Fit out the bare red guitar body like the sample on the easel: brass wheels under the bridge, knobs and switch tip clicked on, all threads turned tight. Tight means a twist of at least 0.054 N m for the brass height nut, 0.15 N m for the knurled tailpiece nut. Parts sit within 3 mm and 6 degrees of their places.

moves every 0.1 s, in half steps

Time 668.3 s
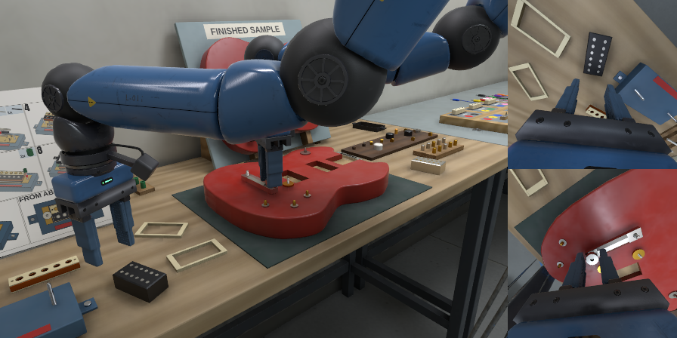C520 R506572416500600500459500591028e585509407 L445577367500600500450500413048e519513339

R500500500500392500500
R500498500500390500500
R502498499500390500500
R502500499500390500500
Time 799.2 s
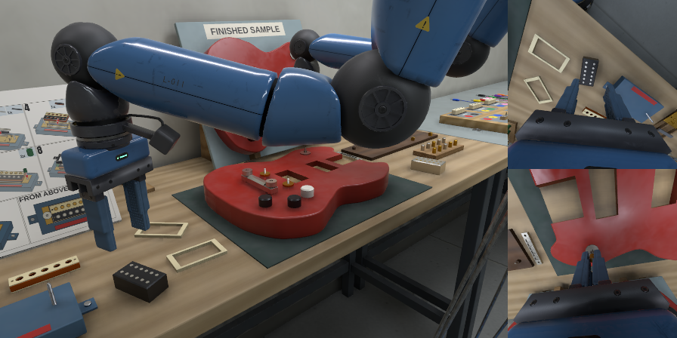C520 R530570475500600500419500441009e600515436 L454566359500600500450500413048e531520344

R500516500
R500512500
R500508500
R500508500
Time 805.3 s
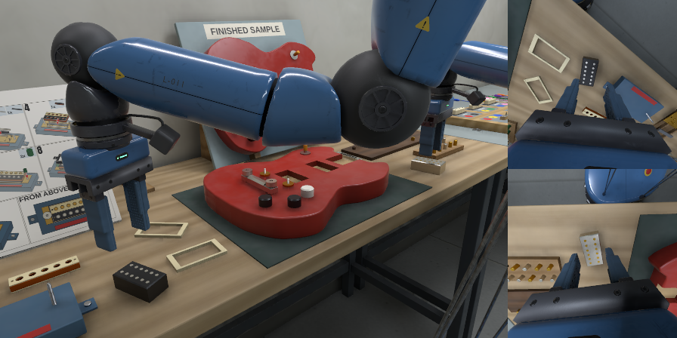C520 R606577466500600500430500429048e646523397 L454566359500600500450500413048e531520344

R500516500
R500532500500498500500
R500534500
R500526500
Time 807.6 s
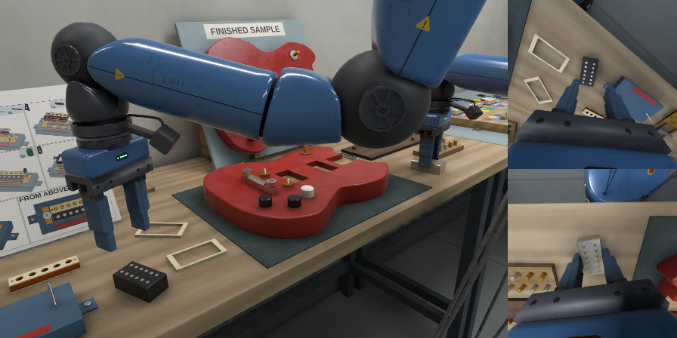C520 R606585466500600500430500428037e646523397 L454566359500600500450500413048e531520344

R500486500
R500468500
R499448498500502500500
R492430498500504500500
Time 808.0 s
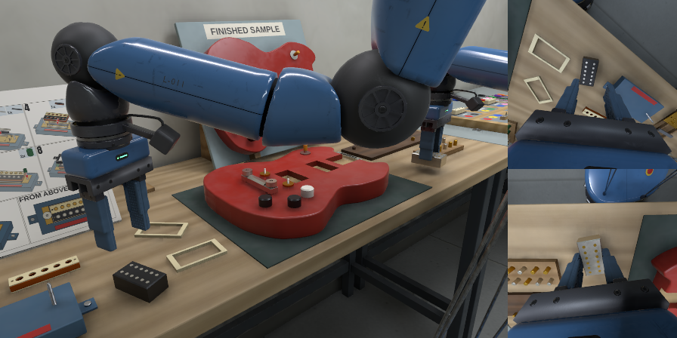C520 R606578466500600501430500429037e646523397 L454566359500600500450500413048e531520344

R467424493500506500500
R439428487498506501500
R416454481497506499500
R400480479499506498500
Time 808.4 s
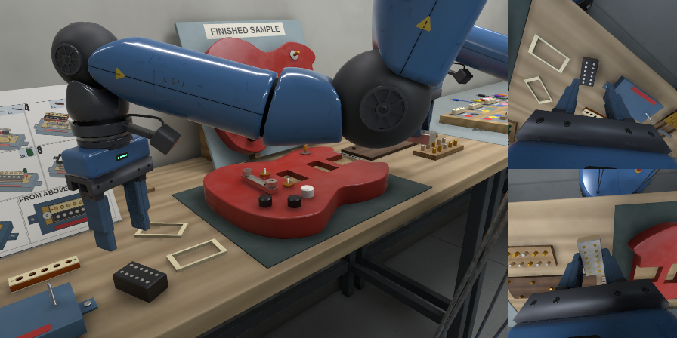C520 R597564464499600501427500431037e645524404 L454566359500600500450500413048e531520344

R394494476500506500500
R393498475
R393500475499504503500
R394500476499506503500
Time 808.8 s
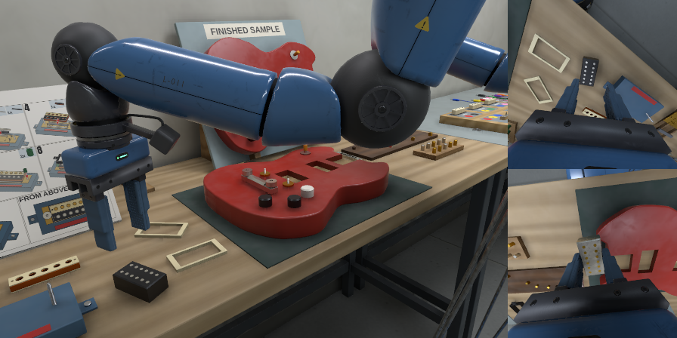C520 R571563458500600500424501435037e635525415 L454566359500600500450500413048e531520344

R392500477498506501500
R392500477498506501500
R396500477501506502500
R406500478501506502500
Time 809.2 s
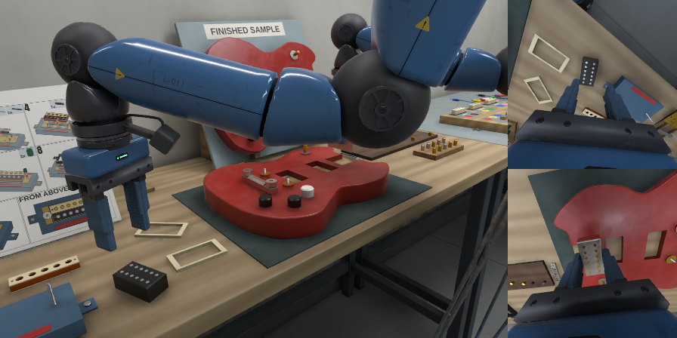C520 R548563453500600500421500438037e619524422 L454566359500600500450500413048e532520344

R432498484
R458498491498504501500
R480500494
R490500499
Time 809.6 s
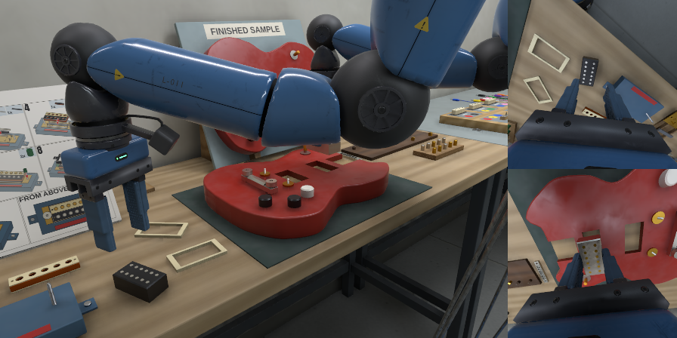C520 R537563451500600500420500440037e611521424 L454566359500600500450500413048e531520343

hold
R500498500
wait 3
R500498500
hold
hold
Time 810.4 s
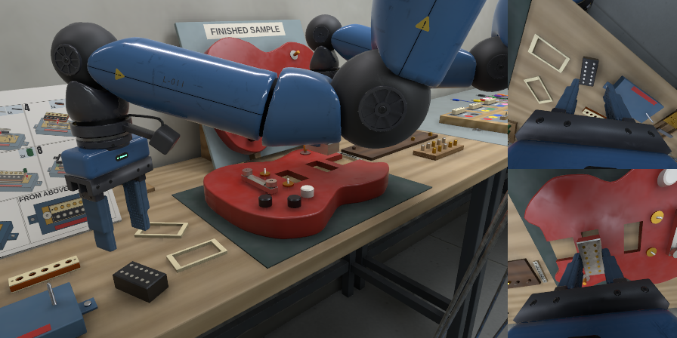C520 R537563451500600500420500440037e610521424 L454566359500600500450500413048e531520344

R500516500
R500532500500502500500
R502538499
R502536499
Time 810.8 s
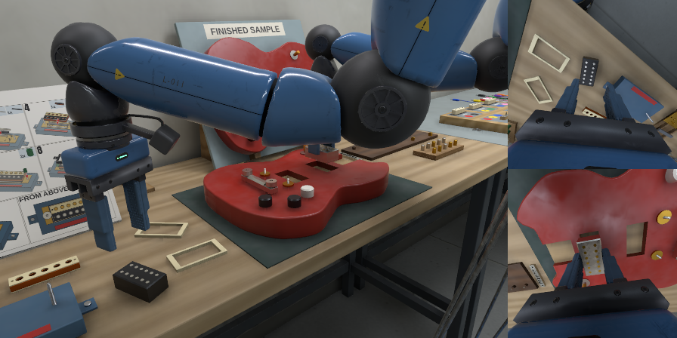C520 R537569451500600500419500441037e611522424 L454566359500600500450500413048e531520344

R502528499
R500516500
R500506500
R500502500
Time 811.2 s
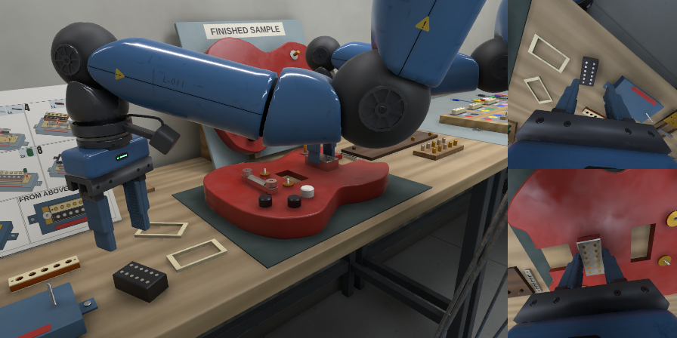C520 R537574451500600500419500441037e612522424 L454566359500600500450500413048e531520344

hold
hold
hold
R500506500
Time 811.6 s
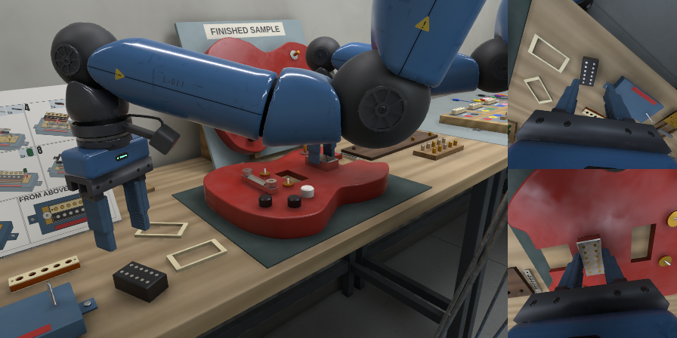C520 R537574451500600500419500441037e612522424 L454566359500600500450500413048e531520344

R502514499
R502512499
R500506500
hold
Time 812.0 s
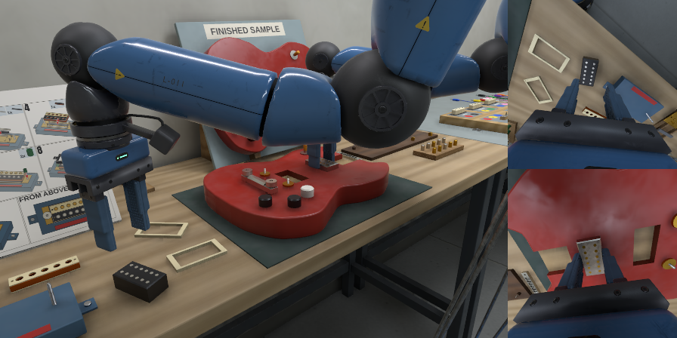C520 R537576451500600500419500441037e612522424 L454566359500600500450500413048e531520344

hold
R500502500500500500510
R500502500500500500508
hold
hold
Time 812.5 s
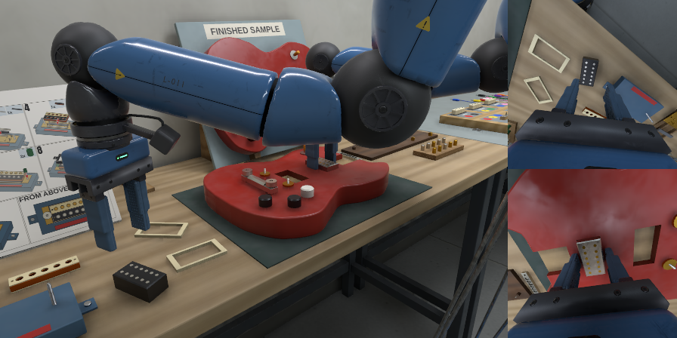C520 R537577451500600500419500441047e612522424 L454566359500600500450500413048e531520343

hold
hold
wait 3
R500484500 L501512502
R504468502 L503526501
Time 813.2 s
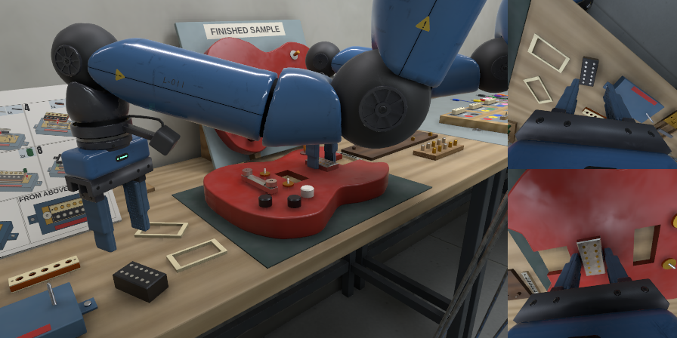C520 R537575451500600500419500441045e612522424 L454567359500600500450500413048e532520344

R512458511 L504538502
R524454522 L504544502
R543468541 L508534505
R560488559 L508518505
